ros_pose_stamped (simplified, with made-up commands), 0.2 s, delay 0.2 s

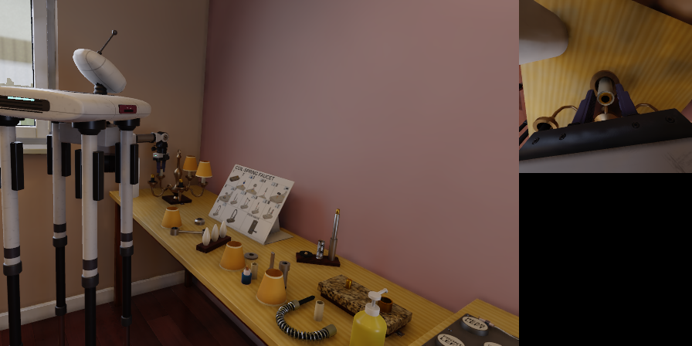R 892 6 168, 1 0 -100, 96 -28 1, 37. Base. Camera -1240 -836 637, 98 9 -19, 11 -99 9
pose: {position: {x: 0.8922, y: 0.0062, z: 0.1681}, orientation: {x: 0.801, y: 0.599, z: 0.005, w: 0.003}}
gripper: {position: 0.0370}
base: {forward: 0.0000, left: 0.0000, turn_left: 0.000}

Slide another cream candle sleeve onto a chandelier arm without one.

pose: {position: {x: 0.8749, y: 0.0060, z: 0.2505}, orientation: {x: 0.801, y: 0.599, z: 0.005, w: 0.003}}
base: {forward: -0.0001, left: -0.0002, turn_left: 0.000}
